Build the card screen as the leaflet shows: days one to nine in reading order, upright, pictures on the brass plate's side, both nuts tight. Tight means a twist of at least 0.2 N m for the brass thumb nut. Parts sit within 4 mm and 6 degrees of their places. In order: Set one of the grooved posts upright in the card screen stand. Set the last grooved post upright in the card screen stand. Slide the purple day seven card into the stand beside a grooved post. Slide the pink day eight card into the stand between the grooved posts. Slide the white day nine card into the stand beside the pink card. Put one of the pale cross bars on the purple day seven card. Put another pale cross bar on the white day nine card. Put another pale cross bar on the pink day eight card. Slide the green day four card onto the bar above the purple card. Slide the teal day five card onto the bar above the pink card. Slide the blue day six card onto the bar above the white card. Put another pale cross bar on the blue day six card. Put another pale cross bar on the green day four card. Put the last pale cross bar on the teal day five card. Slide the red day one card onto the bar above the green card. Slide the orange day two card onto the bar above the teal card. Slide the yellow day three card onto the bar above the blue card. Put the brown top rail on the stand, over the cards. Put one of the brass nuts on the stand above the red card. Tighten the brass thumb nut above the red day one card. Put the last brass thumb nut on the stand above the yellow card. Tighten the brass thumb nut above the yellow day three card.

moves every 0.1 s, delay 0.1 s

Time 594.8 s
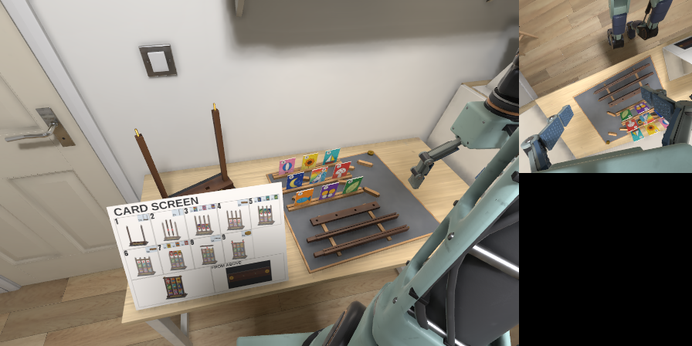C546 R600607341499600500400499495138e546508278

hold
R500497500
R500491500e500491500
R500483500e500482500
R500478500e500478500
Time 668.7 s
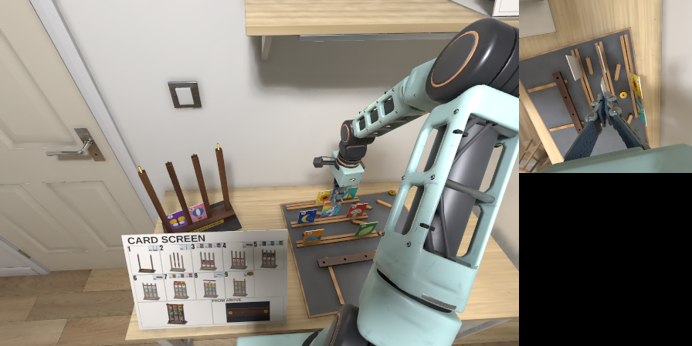C546 R561670379501600500484500599001e564537322

R455473484499497500500e477477484
R452475486499497500500e476480487
R450477489499497501500e477484489
R450478491499496501500e478487490
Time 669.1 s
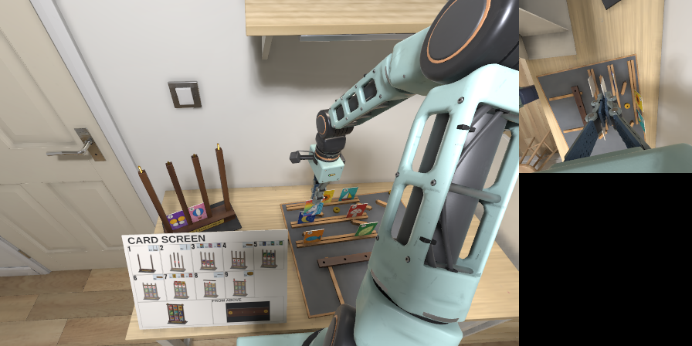C546 R541659372501600500480500598001e554526314

R450478492499496501500e478489490
R449478492500497500500e479489491
R451478492500497500500
R450477493500497501500
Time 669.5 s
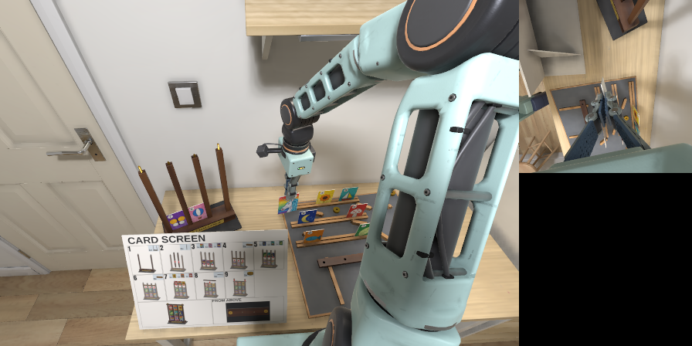C546 R519649369501600500475500597001e544520309

R451477494499497501500
R451476494499497500500
R451475495500497500500
R452474496500496501500
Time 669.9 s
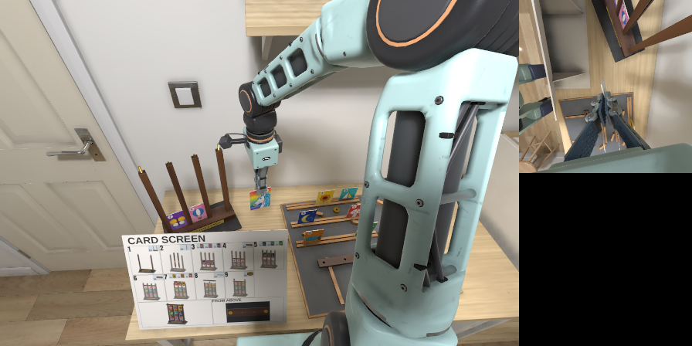C546 R498639366501600499470501595001e535517306

R454471499500497501500e488501500
R456468503499497501500
R460464508499497500500
R465462513500497500500
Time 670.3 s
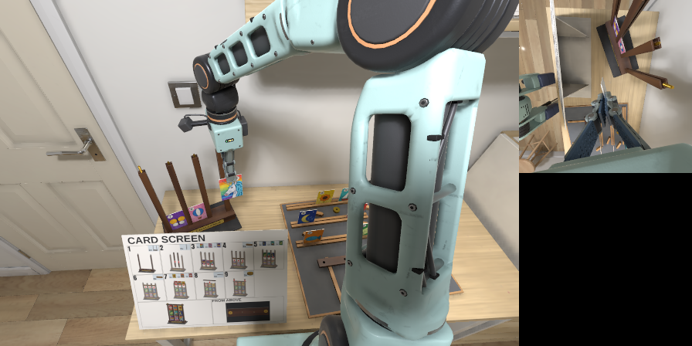C546 R478625366501600499465501594001e529517305

R470459519500497501500
R477459523500497501500
R482460527500497500500
R485465528500497500500
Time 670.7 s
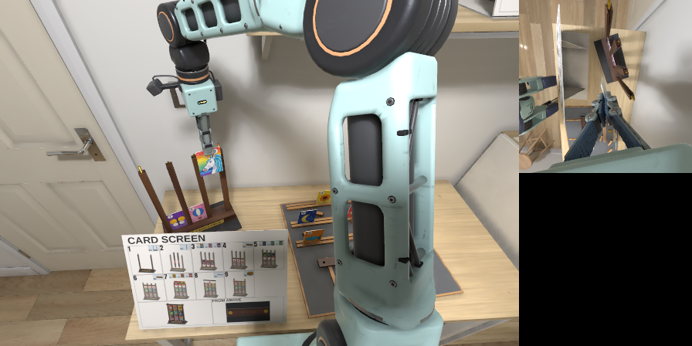C546 R466607375500600499461501592001e523520310

R489473528500497500500
R494481526
R497489521501499500500
R500496515
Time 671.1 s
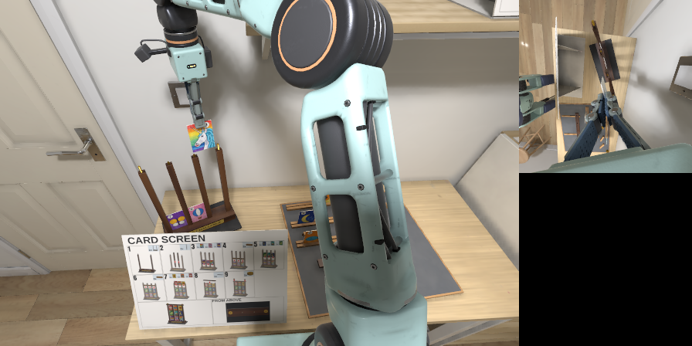C546 R461596386500600499458501591001e517527318

R501499508
hold
hold
hold
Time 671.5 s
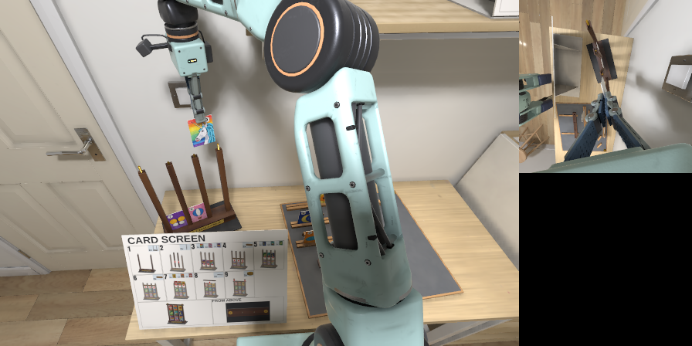C546 R461595389500600499457501590001e515530320

hold
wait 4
Re493497495
Re489496492
hold
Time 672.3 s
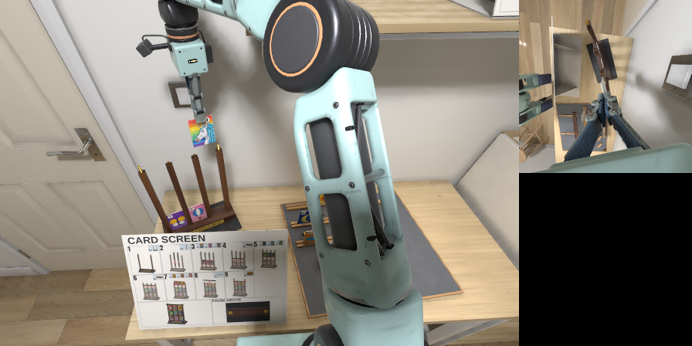C546 R461595389500600499458501591001e514529319

hold
hold
hold
R500504500
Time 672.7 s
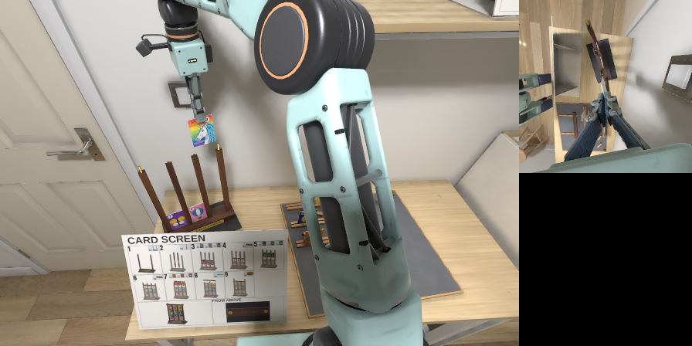C546 R461595389500600500457501590001e513528318

R501509501
R501512501
R500512500
R500513500
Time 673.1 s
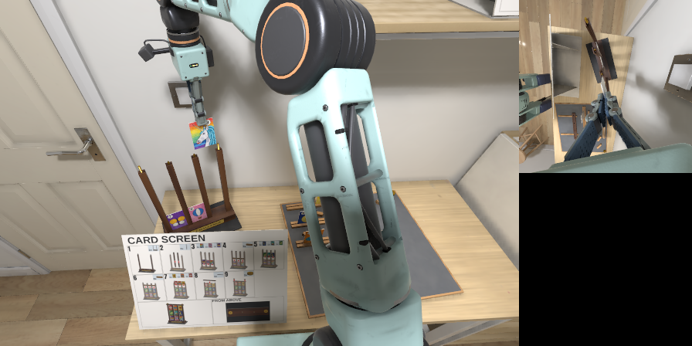C546 R461598389501600499457501590001e513529318

R500514500
R500514500
R500512499
R500507500
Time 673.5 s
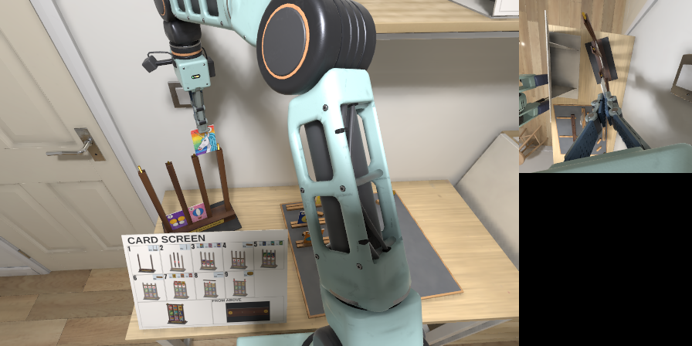C546 R461604389501600499457501591001e513529319

R500502500
hold
hold
R500512500
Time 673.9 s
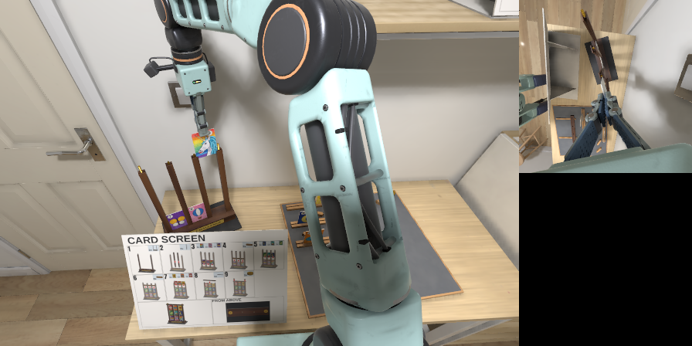C546 R461606389500600500458501591001e513529319

R500525500
R500533500
R500535500500499500500
R500537500
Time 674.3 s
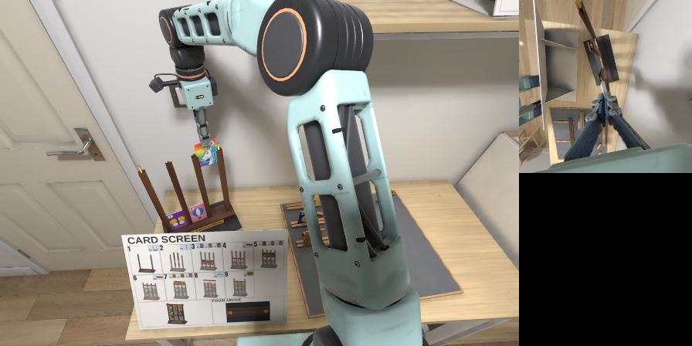C546 R462617389501600499457501590001e513530320

R500538500
R500537500
R500537500
R500536500
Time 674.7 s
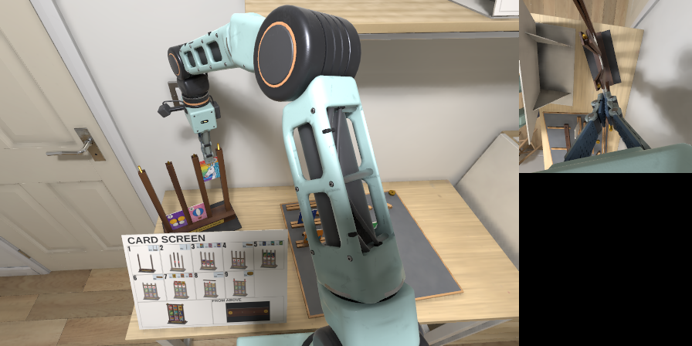C546 R462633389501600499457501590001e512534324

R500537500
R500532500
R500529499
R500520500
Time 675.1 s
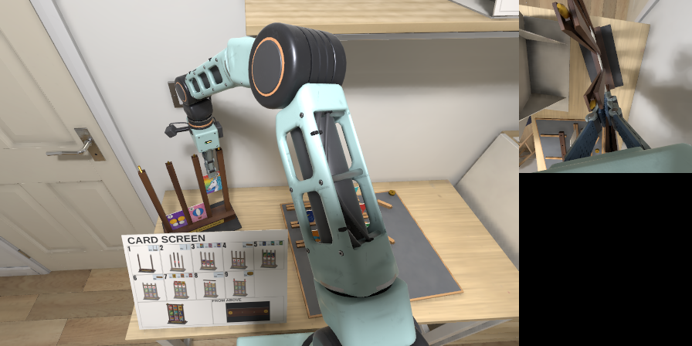C546 R462648389501600499457501590001e510538327

R500513500
hold
R500502500
R500500500
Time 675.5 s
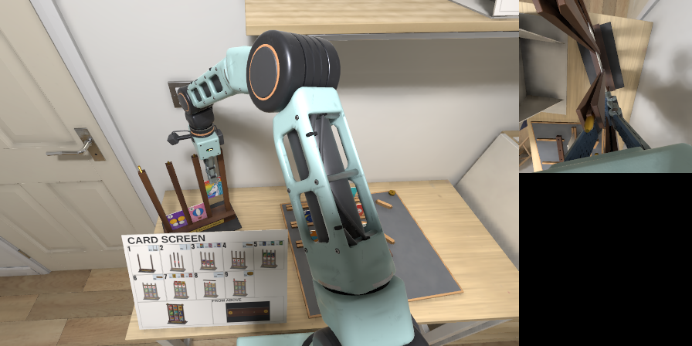C546 R462653389501600499457501590001e509541329

hold
R500500500500500500514
R500500500500500500512
hold
hold
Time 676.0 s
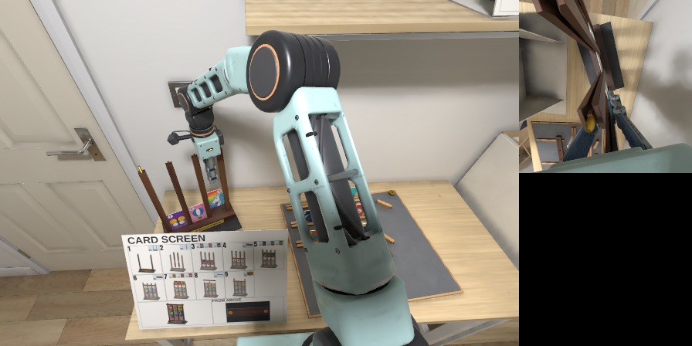C546 R462653389501600499457501590018e509541329

hold
hold
R501488498
R503478494500501500500
R511479479500503500500e512477484
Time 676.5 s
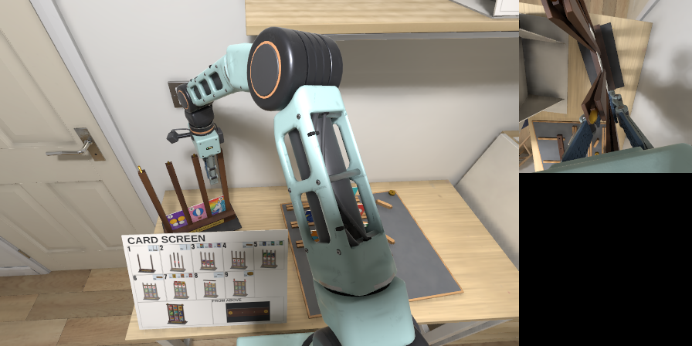C546 R462650388501600500457501590018e510540328

R520488465500505500500e517470477
R531499466500505500500
R540508473500505500500
R545515485499506499500
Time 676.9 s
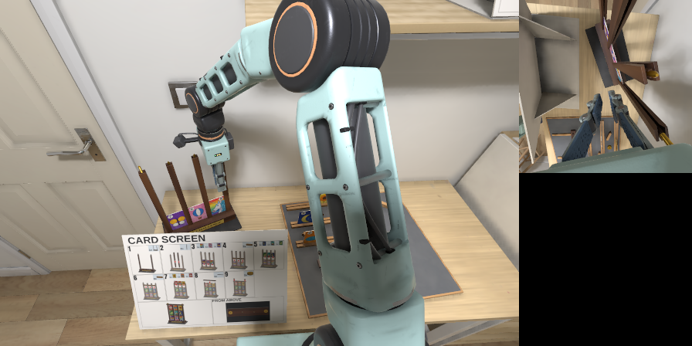C546 R472647376500600500463500593018e516528319

R548519492499506499500
R548520496499506500500
R549521497499506500500
R548520498500506500500e521502504
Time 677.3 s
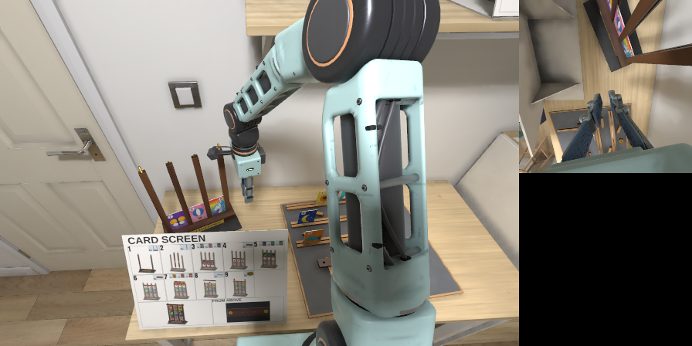C546 R493655372501600500472501596018e524525316

R548520498500506499500
R548520498500505499500
R548520498500505500500
R549520498500506500500
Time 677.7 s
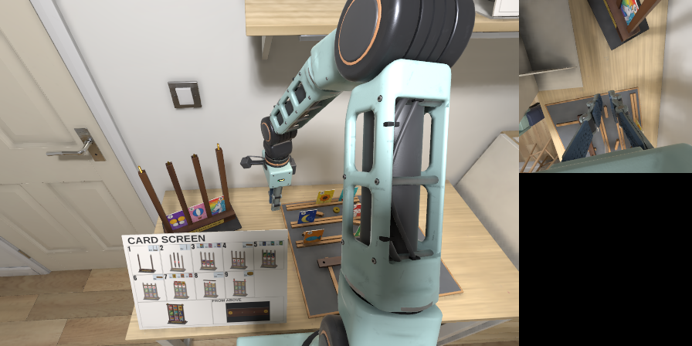C546 R514664371501600499480501598018e533526318

R548520498500506500500
R545519498500505499500
R542517499500504499500e522509506
R536514499
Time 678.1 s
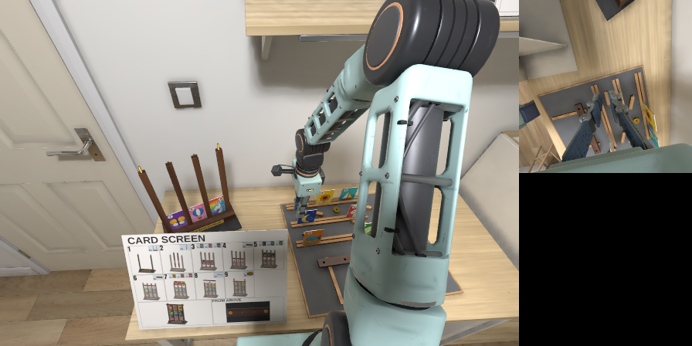C546 R534672370501600499488501599018e541529321

R529511500
R519508500
R512505500
R506502500
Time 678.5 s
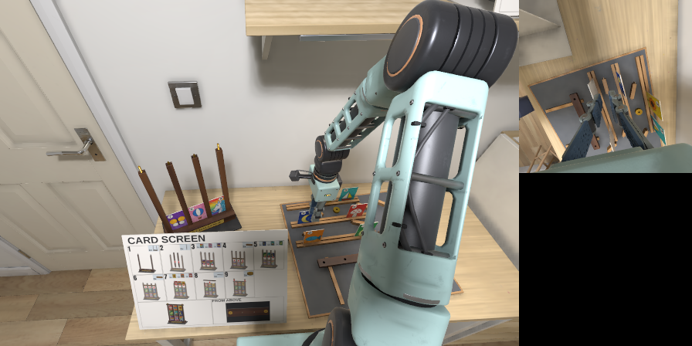C546 R546677370501600499489501599018e550533323

hold
hold
hold
hold
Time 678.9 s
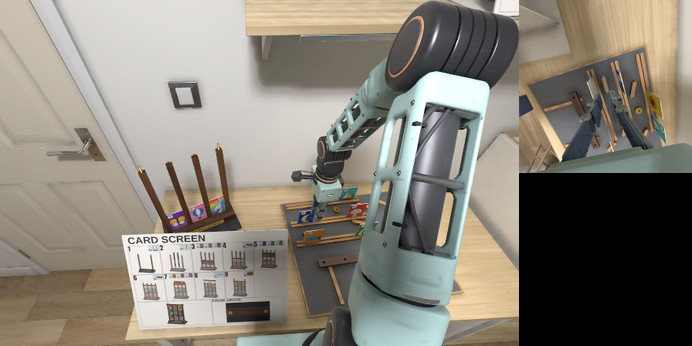C546 R546677370501600499489501599018e550533323

R500511500500501500500
R500522500
R500529500
R501528500
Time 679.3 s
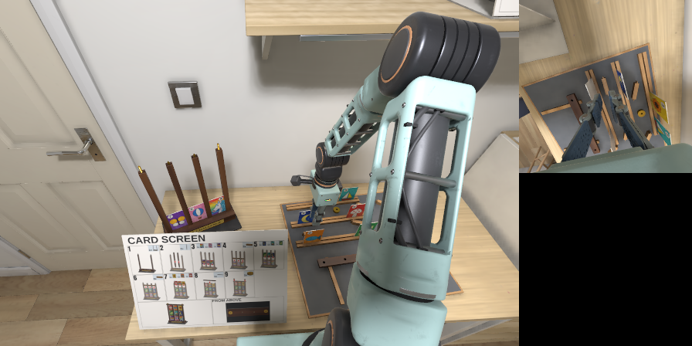C546 R546683370501600499490501599018e550536326

R500529499
R500528500
R500527500
R501524500501500500500
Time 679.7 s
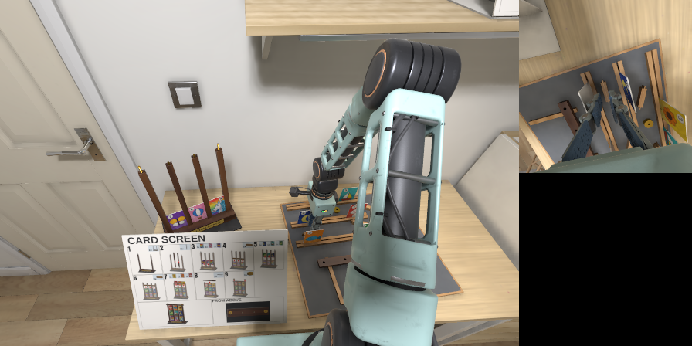C546 R546696369501600499490501599018e549544333

R500519500
R499513500
hold
R500502500
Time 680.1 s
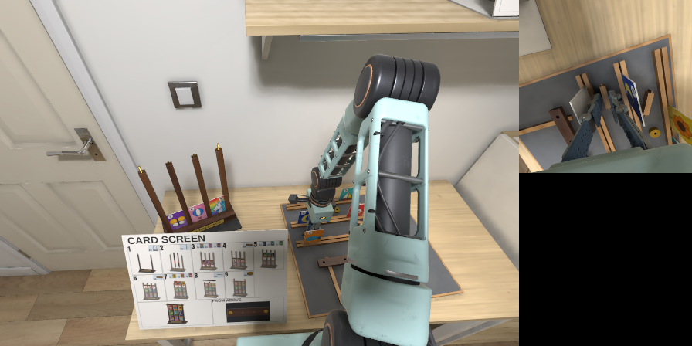C546 R546703369501600499490501599018e548551338

hold
hold
R500500500500500500482
hold
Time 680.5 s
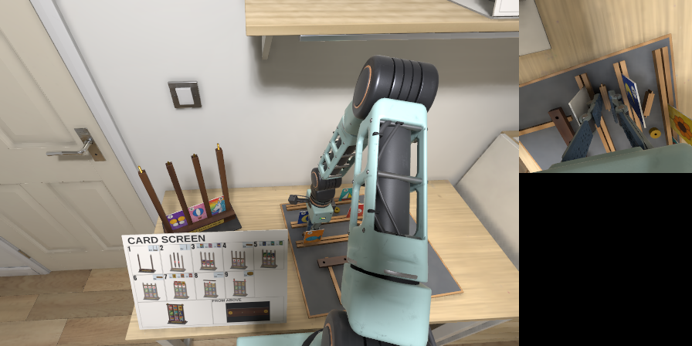C546 R546703369501600500490500599018e548551338

hold
hold
hold
hold
R500487500
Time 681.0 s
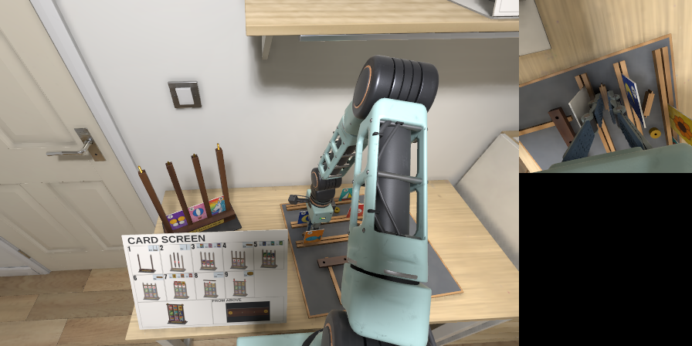C546 R546703369501600500490500599012e548551338

R498474500
R489464499500499501500e501473482
R477461499499498501500e495471480
R467462499499497501500e487474482
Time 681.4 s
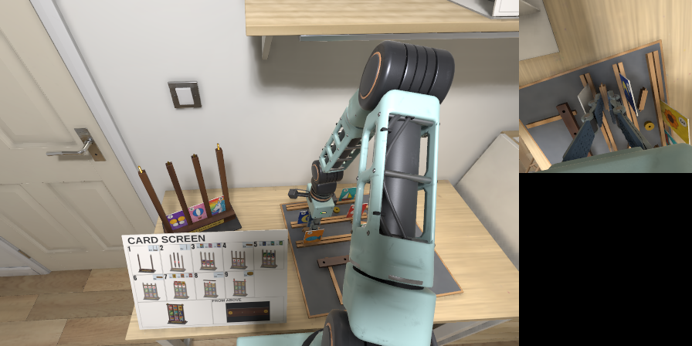C546 R544694369500600500489500599012e548544333

R460465499499497501500e483477484
R458468499499496501500
R457468500499496502500
R456468499499496502500
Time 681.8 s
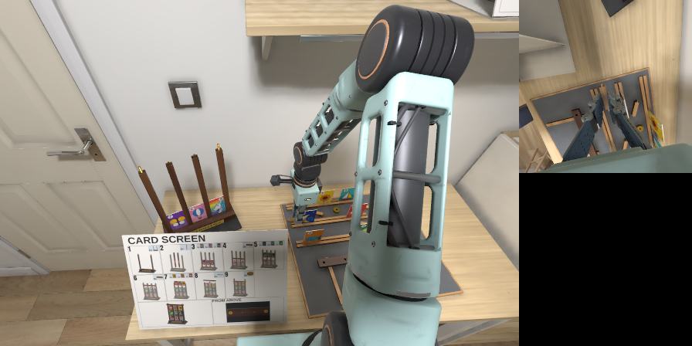C546 R529678369499600499485500599012e541533325

R457469499499497502500
R457469499499497502500
R457469499499496502500
R457469499499496501500
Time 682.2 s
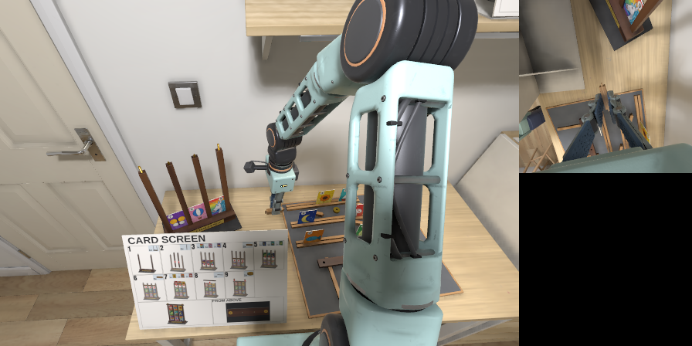C546 R510664369497600498480501598012e534526319

R457469499499496501500
R457470499500496502500e491494491
R457470499500496502500
R457469499499496502500
